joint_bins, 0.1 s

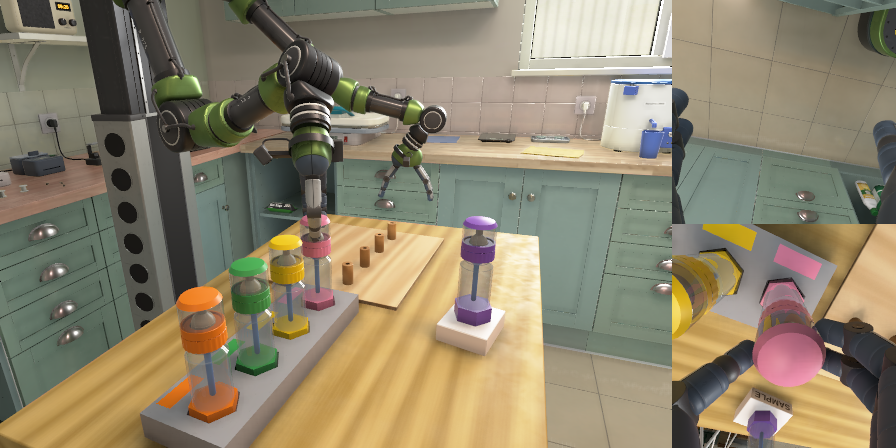R joints 23 17 96 -27 -86 -136, 539 -467 1030, -1 4 -100, -31 95 4, 38, tips 0 -26 143, 12 29 146, -12 29 146. L joints 0 39 37 0 -116 0, 601 220 896, 0 0 -100, -100 0 0, 126, tips 0 75 145, 12 -74 147, -12 -74 147. Torso joints 765. Base. Camera 748 -1087 1262, -26 91 -33, 96 26 -2

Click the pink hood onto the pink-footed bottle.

128 128 128 128 128 128 47 128 120 132 128 136 131 128 136 131 128 128 128 128 128 128 255 128 128 128 128 128 128 128 128 128 128 128 128 128
